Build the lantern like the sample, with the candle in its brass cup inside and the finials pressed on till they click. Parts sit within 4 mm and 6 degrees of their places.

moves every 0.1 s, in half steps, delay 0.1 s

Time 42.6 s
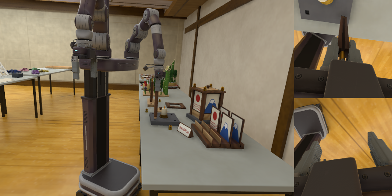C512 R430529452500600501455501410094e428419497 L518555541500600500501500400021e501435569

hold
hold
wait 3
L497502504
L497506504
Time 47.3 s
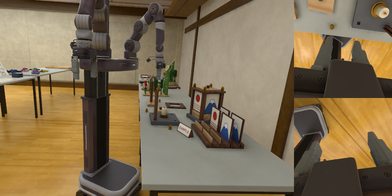C512 R430529452500600501455501410094e428419497 L522543600500600499501499400040e509417604

L491510632502500499500
L489512631
L491508630
L495500631
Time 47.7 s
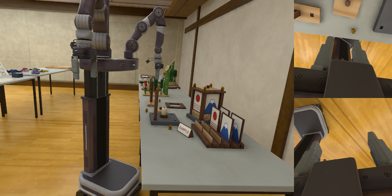C512 R430529452500600501455501410094e428419497 L520545628500600499501499400040e515418625

L492496630
L491496630504498500500
L491496630
L489496631503500501500
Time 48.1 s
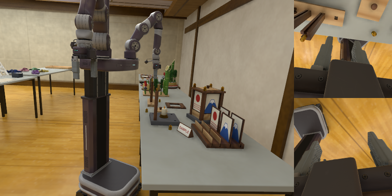C512 R430529452500600501455501410094e428419497 L517547655500600499502499400040e512420649

L486496630
L485494624
L484498603
L482504570
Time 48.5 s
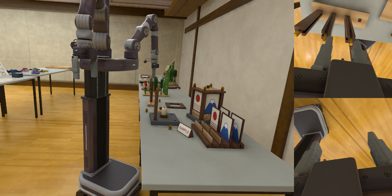C512 R430529452500600501455501410094e428419497 L514547681500600499501499400040e503422666

L490502536
L497500512
hold
hold
